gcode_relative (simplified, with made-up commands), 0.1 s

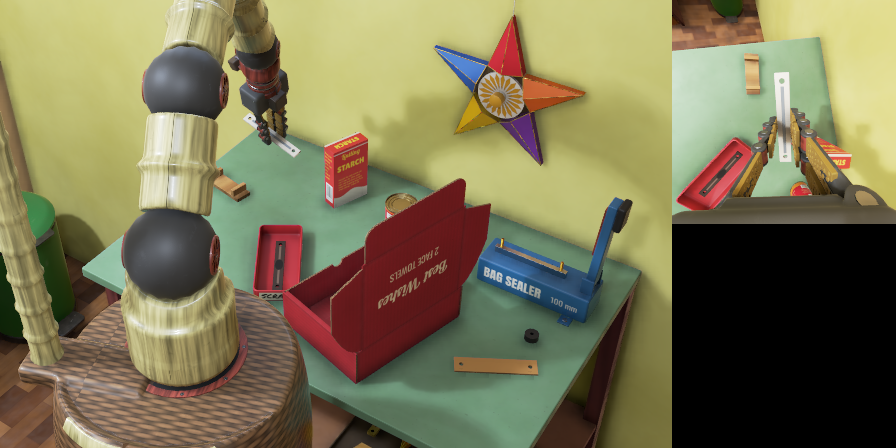R 784 101 193, 35 5 -94, 83 -48 28, 19. Base. Camera -898 -463 1425, 74 19 -64, 24 -97 -1

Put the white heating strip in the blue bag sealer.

G91 G1 X-5.7 Y-23.7 Z2.6 A-0.9 B-1.1 C0.0 S9.4
